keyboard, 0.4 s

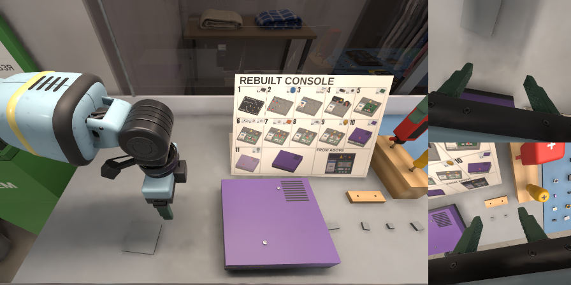R 459 260 312, 1 100 1, 100 -1 0, 60. L -99 410 212, 0 100 0, -1 0 100, 85. Base. Head 0 47. Camera 522, 0 74 68, 100 0 0

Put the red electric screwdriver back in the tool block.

R> a23 s20
